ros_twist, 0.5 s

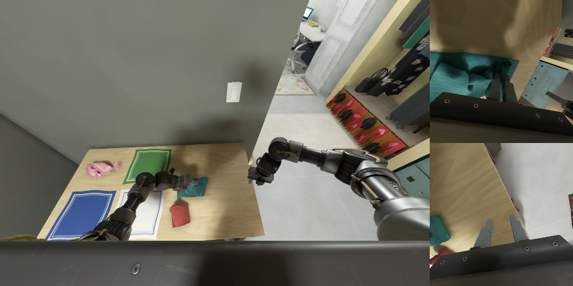R 428 -211 903, 2 7 -100, -21 -98 -7, 36. L 451 114 822, 21 -68 -71, 20 -68 71, 7. Base. Head 0 52. Camera 125 0 1632, 61 0 -79, 0 -100 0

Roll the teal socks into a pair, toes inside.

right_twist: {linear: {x: 0.000, y: 0.000, z: 0.000}, angular: {x: 0.00, y: 0.00, z: 0.00}}
right_gripper: {position: 0.036}
left_twist: {linear: {x: -0.003, y: 0.018, z: -0.009}, angular: {x: 0.01, y: 0.00, z: -0.06}}
left_gripper: {position: 0.004}
cmd_vel: {linear: {x: 0.000, y: 0.000}, angular: {z: 0.000}}
head: {pan: 0.00, tilt: 0.00}
